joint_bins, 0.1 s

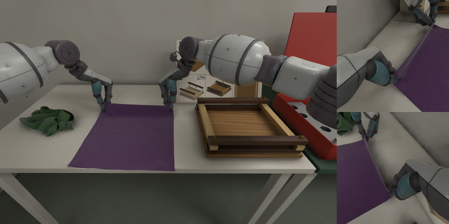R joints 126 24 -88 68 102 -72 7, 871 -2 41, -43 1 -90, 70 64 -33, 0, tips 18 48 154, 31 58 153, 6 62 156. L joints 120 50 -79 81 90 -70 2, 869 283 42, -23 0 -97, -84 50 20, 0, tips 21 -50 154, 31 -65 155, 6 -63 154. Torso joints 267. Base. Head 0 35. Camera 269 0 432, 81 0 -58, 0 -100 0

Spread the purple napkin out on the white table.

126 124 129 120 128 127 122 0 128 128 128 128 128 128 128 128 128 127 124 128 121 128 129 124 1 128 128 128 128 128 128 128 128 128 128 128 128 128 128 128
